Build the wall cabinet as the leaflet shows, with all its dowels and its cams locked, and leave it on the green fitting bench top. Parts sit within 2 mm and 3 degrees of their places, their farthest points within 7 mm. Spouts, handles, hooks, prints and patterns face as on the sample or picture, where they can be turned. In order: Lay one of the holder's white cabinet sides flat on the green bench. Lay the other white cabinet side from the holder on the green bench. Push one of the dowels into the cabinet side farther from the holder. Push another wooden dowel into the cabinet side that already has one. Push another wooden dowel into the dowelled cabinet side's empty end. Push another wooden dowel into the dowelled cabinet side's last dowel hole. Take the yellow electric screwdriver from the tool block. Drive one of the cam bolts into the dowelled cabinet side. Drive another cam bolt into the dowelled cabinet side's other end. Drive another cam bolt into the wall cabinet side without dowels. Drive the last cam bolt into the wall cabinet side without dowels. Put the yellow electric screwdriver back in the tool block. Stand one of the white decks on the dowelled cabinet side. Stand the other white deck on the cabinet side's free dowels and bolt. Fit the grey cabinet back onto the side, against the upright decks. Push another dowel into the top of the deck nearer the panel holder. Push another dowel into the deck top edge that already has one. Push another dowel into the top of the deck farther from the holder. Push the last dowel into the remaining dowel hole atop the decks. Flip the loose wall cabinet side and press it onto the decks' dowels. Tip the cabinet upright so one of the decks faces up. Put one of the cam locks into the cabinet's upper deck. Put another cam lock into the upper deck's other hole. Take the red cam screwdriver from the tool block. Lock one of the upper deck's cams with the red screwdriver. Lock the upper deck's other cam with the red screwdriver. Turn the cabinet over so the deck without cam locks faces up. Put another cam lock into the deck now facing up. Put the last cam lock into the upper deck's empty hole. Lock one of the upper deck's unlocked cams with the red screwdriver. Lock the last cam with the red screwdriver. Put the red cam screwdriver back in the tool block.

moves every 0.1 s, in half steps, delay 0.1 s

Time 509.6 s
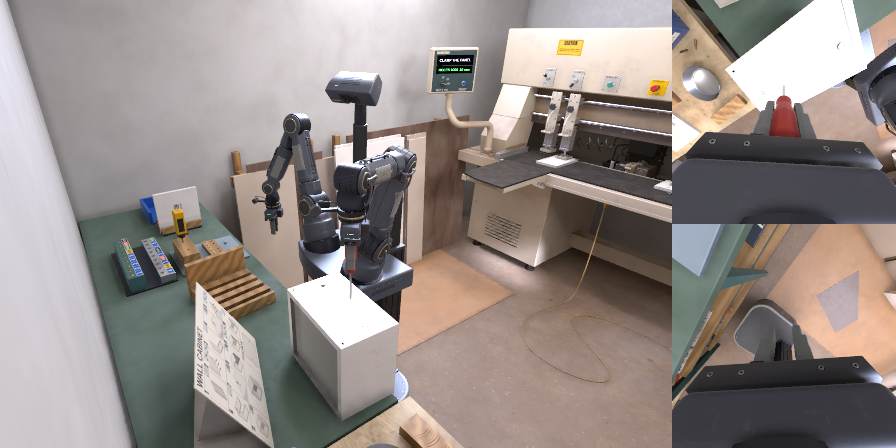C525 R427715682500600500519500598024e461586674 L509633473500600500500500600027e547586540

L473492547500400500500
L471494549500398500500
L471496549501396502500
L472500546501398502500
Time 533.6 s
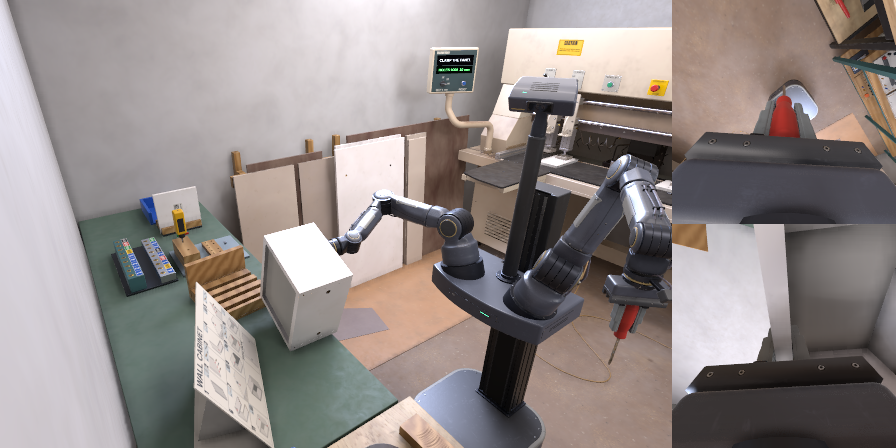C525 R464680558415500448550528418018e553665655 L665655433500600500402500519027e697586503

R482560532472500482500
R490550514477498486500
R510532478486498490500
R527514445494496494500
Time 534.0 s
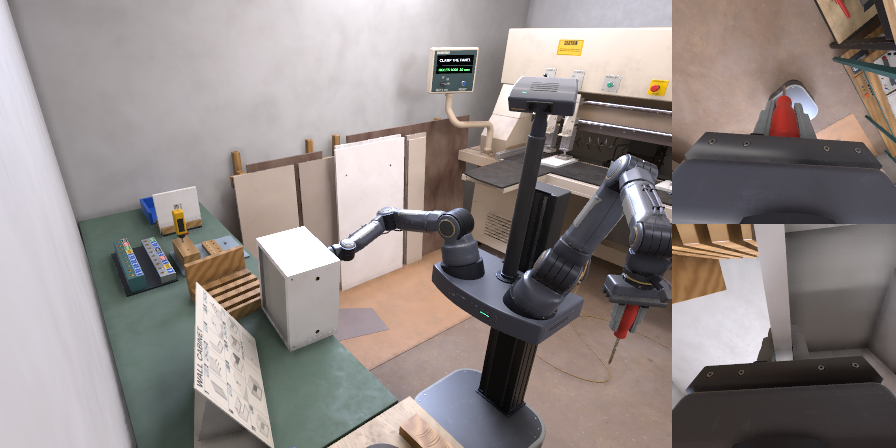C525 R460693566414500449551504414018e559686658 L665655433500600500402500519027e697586503

R540498425
R548494418
R550492414503488501500
R550494414
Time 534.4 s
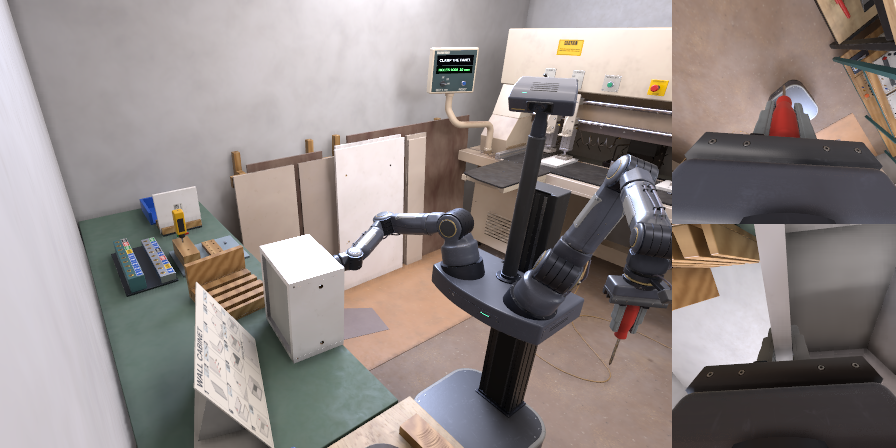C525 R467694554412500452548502412018e555690652 L665655433500600500402500519027e697586503

R552494413502484499500e470490467
R554494412e469488465
R554492412503484501500
R555494414
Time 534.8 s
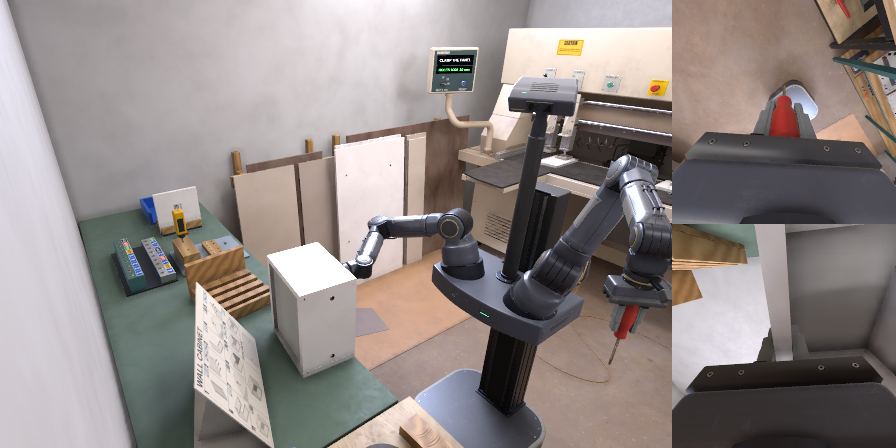C525 R475694539413500451549502413018e549691644 L665655433500600500402500519027e697586504

R553494415
R553494415502484499500
R553494415
R555494414
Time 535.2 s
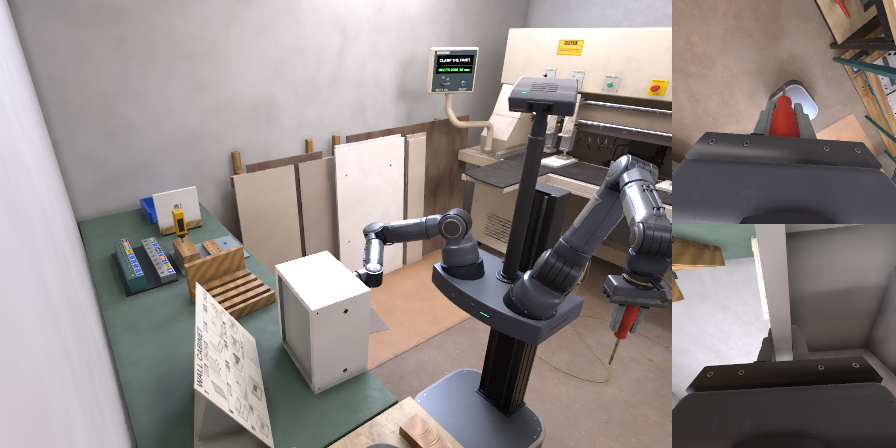C525 R483694524413500450550502413018e543693632 L665655433500600500402500519027e697586504

R555494414503486501500
R553494415503484501500
R550494422
R547494428
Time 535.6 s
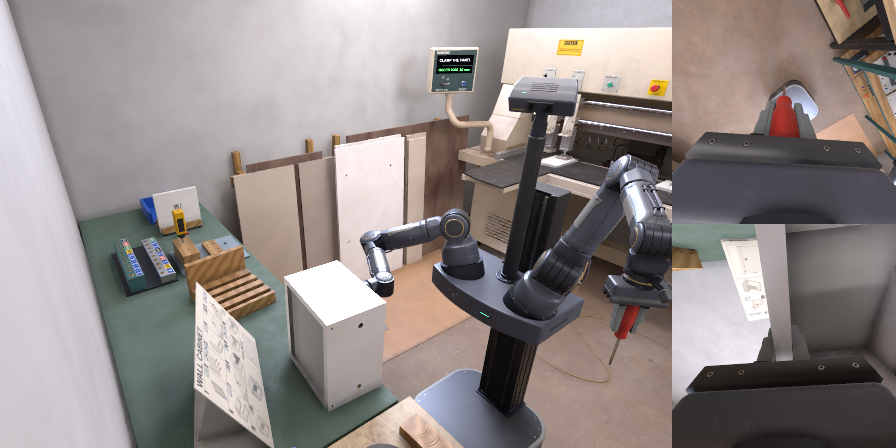C525 R492694509414500449551501414018e539696618 L665655433500600500402500519027e697586504

R533498451500486500500
R522502472499488498500
hold
hold
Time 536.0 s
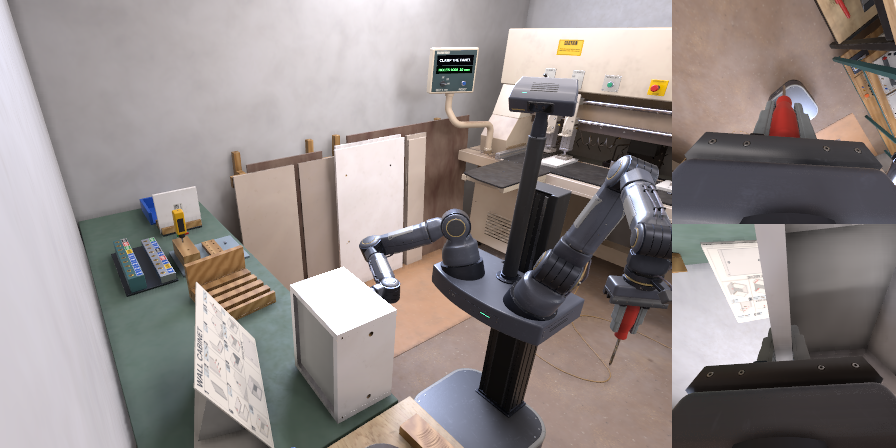C525 R496695501415500447553500415018e538698610 L666655433500600500402500519027e697586504

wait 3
R510498494500494500500
R507498496
R504500500500498500500
R501500502500498500526 L503500501
hold
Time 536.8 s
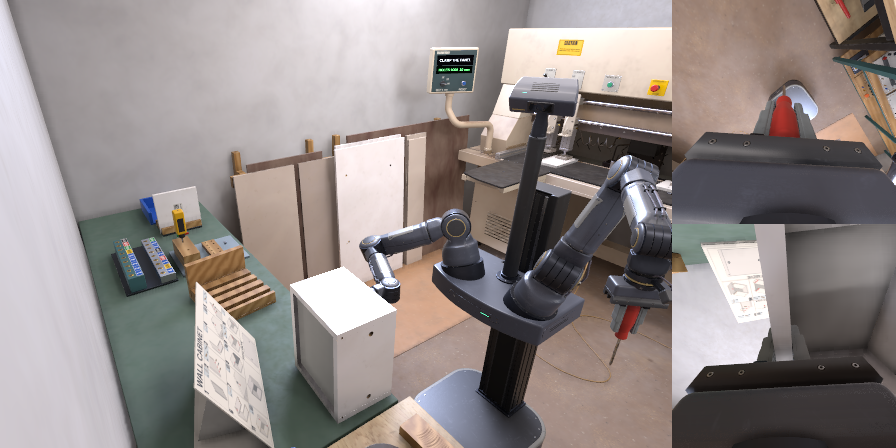C525 R496695501415500447553500415018e538698610 L666655432500600500402500519027e697586504

hold
hold
hold
R501498502501500502500
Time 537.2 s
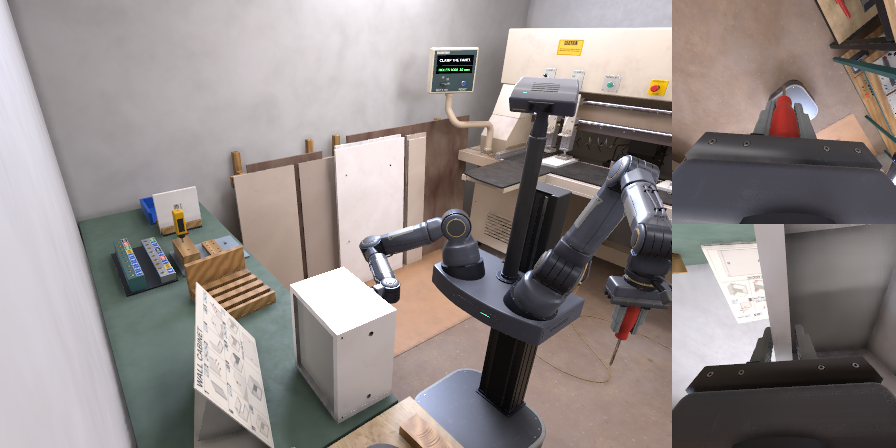C525 R496695501415500447553500415038e538698610 L666655432500600500402500519027e697586504

hold
R501498502500500500500
R505498504
R520498513
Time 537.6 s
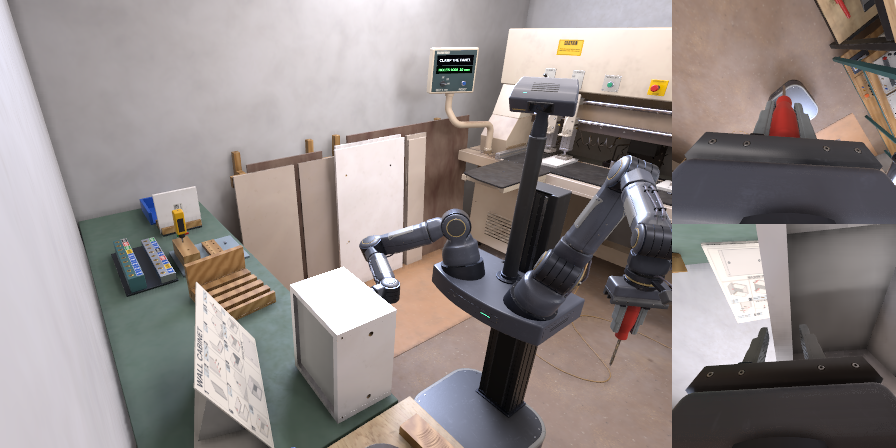C525 R495695502415500447553501415044e538698610 L666655432500600500402500519027e697586504

R539498525
R558498539
R570496544501500502503
R560490531509500506500
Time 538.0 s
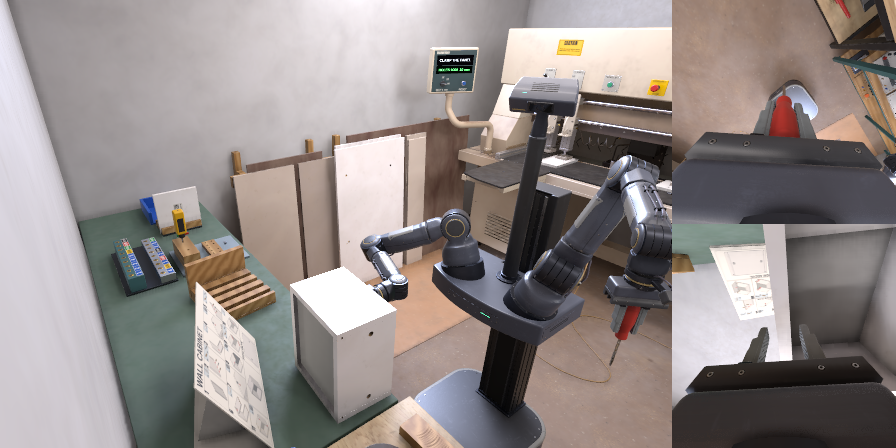C525 R505695508415500447553501415044e539700614 L666655432500600500402500519027e697586504

R541484512516500511500
R526476493524500516500
R518470484528500518500
R516468480532500520500
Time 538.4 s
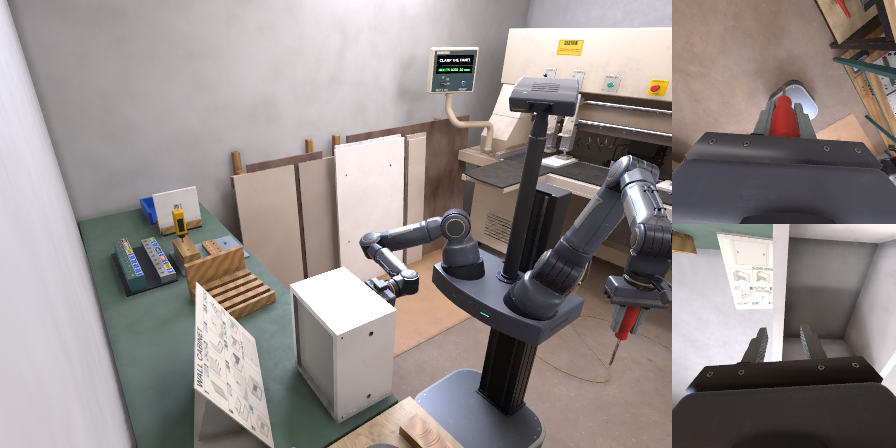C525 R513692509416500447553517417047e538697615 L666655432500600500402500519027e697586504

R517468482534502521500
R516468480534502521500
R514468482532500520500
R514468482532500520500
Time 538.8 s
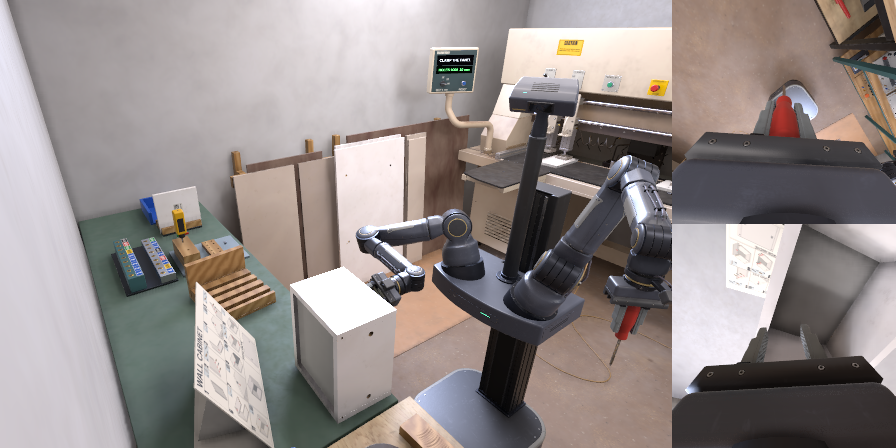C525 R516685504415500447547545424047e533686607 L666655432500600500402500519027e697586504

R517468482532500520500
R516468480532500520500
R516468480532500520500
R514468482533500519500 L501498502
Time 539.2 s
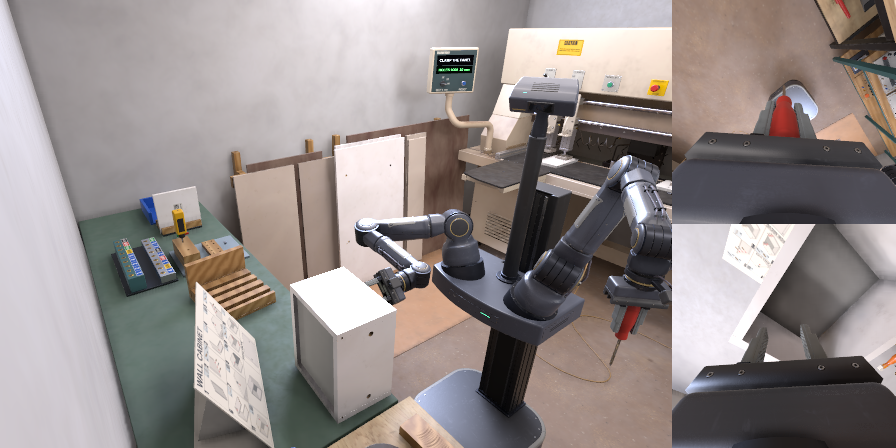C525 R519678500415499447538568438047e531674600 L666655432500600500402500519027e697586504

R516466480534500521500
R515468483532500520500
R515470483532500520500
R516468480532500520500
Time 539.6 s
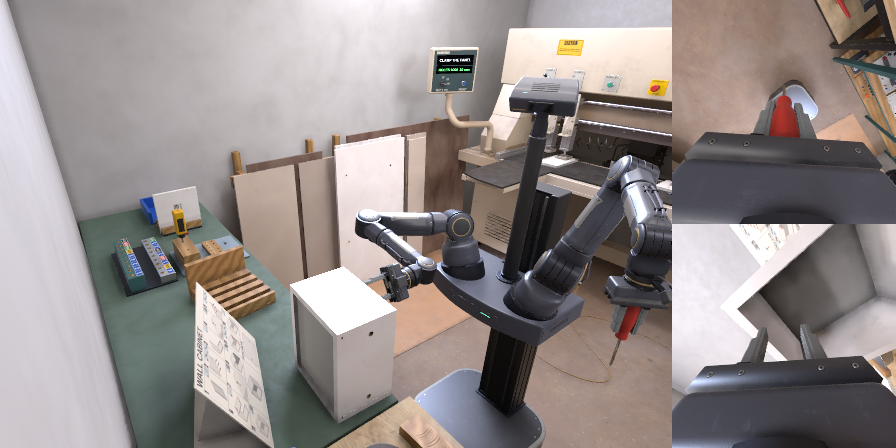C525 R522673496415500447528585455047e531661593 L666655432500600500402500519027e697586504

R516468480532500520500
R516468480533500519500
R515468483533500519500
R515468483532500520500
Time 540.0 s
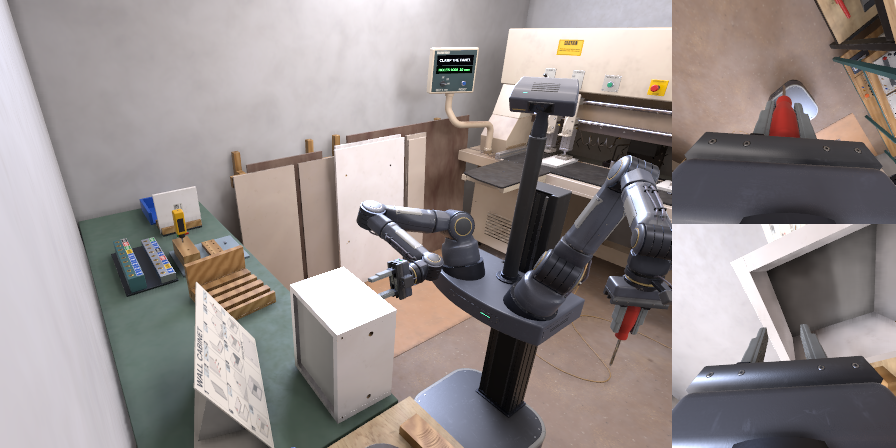C525 R526665491415500447512597480047e533650586 L666655432500600500402500519027e697586504

R509472480528500518500
R486480473520500513500e508480486
R463486467513500509500e504494491
R447494465e501502494
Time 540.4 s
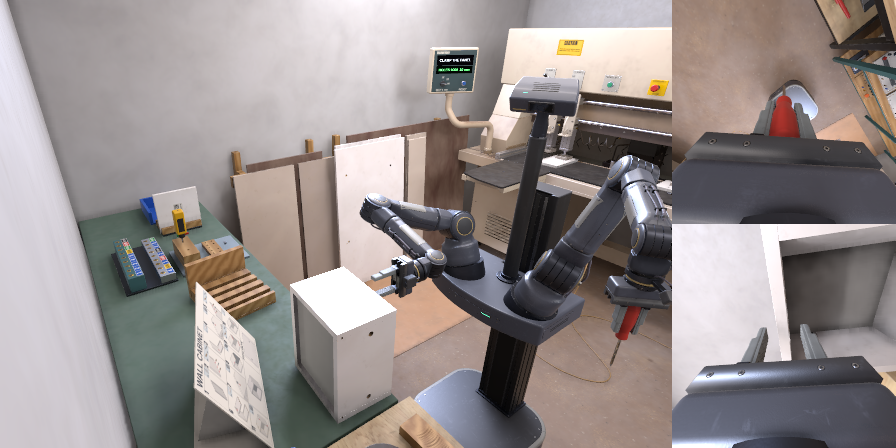C525 R524660485415500447500600499047e535641582 L666655432500600500402500519027e697586504

R446496466e498510497
R451498471
R461498479500500500460
R479498489500498500460
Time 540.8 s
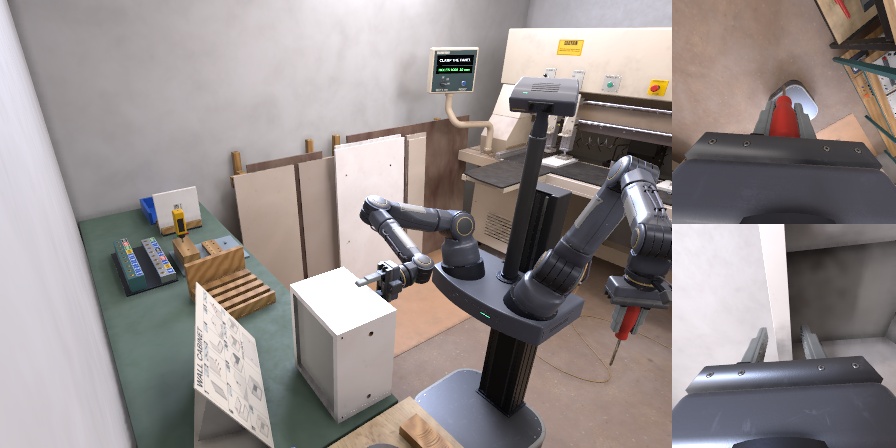C525 R513660478415500447500600500047e535642580 L666655432500600500402500519027e697586504

R493498497500498500460
R498498501500500500500
R501498502500500500460
R502498503500500500470
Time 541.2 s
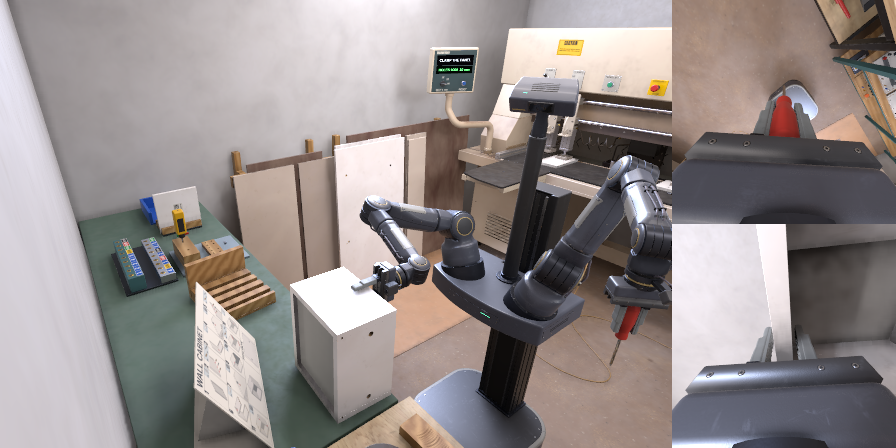C525 R511660477415500447500600500023e535643580 L666655432500600500402500519027e697586504

R502498503
hold
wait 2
R493492519493500497500
R480484536489500493500
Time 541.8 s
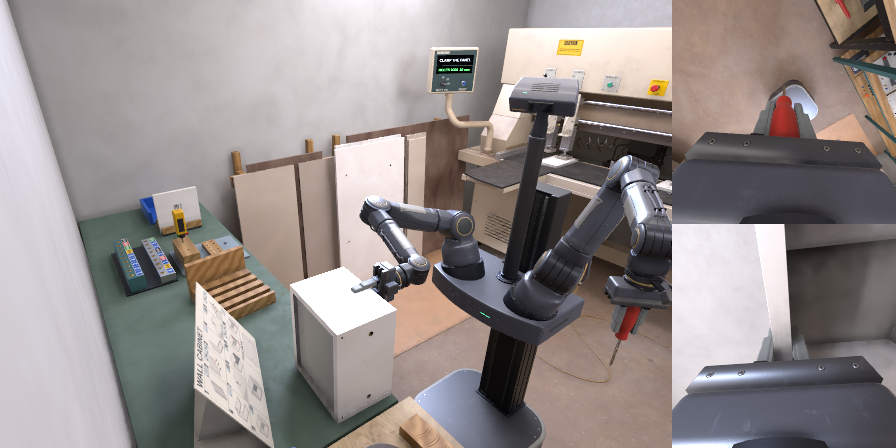C525 R511660477415500447500600500018e535643580 L666655432500600500402500519027e697586504

R465476557480502487500
R453472572472506482500
R446474583467506481500e491516584
R440478592466506479500e495518598
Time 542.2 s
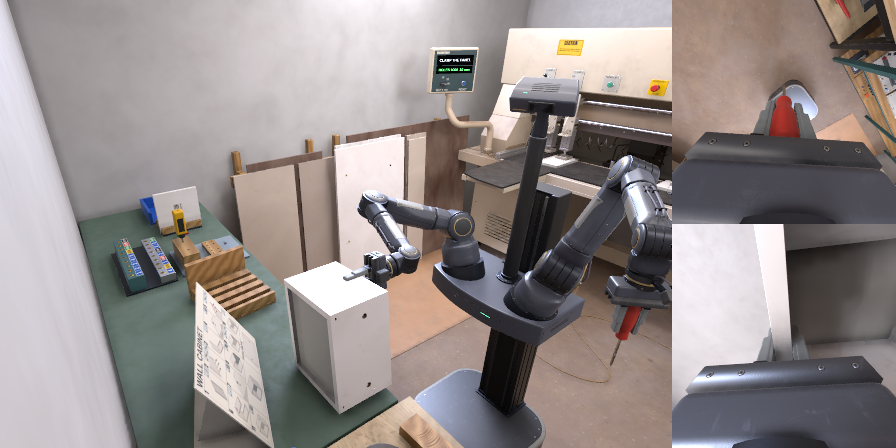C525 R505656488417500445509599487018e534642592 L666655432500600500402500519027e697586504

R437486596465506477500e500524599
R438494598465506477500e506534596
R439502599465506477500
R441510598465506477500
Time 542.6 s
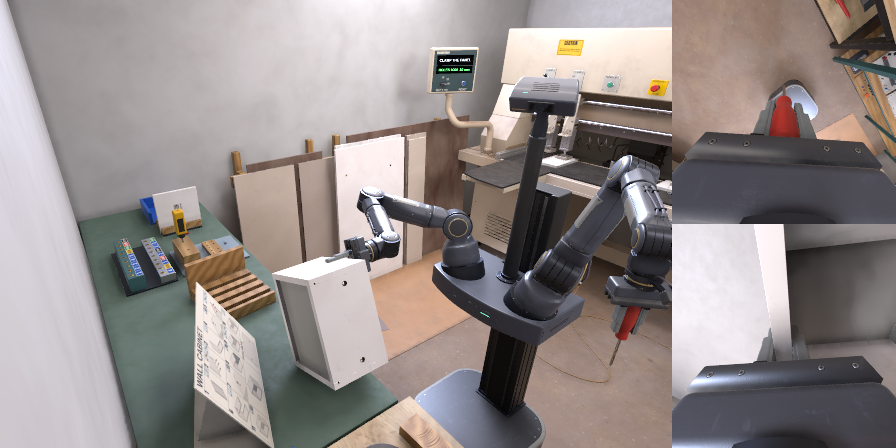C525 R492654507417500445524590464018e534647614 L666655432500600500402500519027e697586504

R443520597465506477500
R445528593465506477500
R449534588466504479500e526576568
R451542587466504479500e531582565
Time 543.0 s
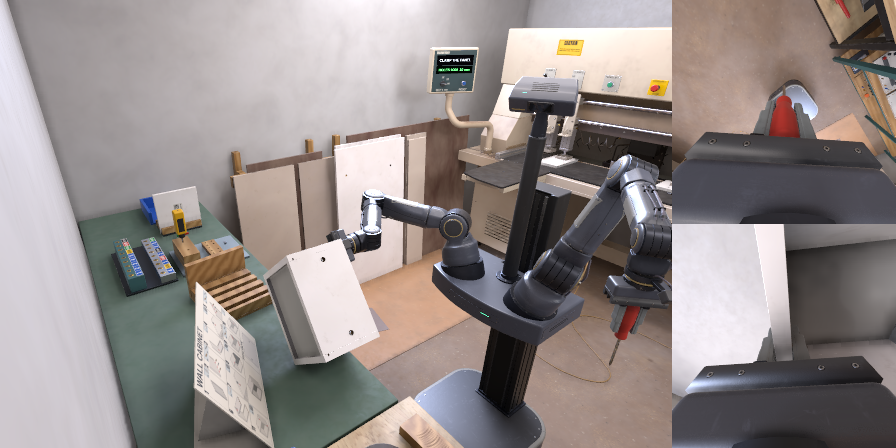C525 R480658527416500446537573442018e539657634 L666655432500600500402500519027e697586504

R455548582467504478500e534584554
R458554576468504480500e536586546
R460562572468502480500
R461568569467502478500
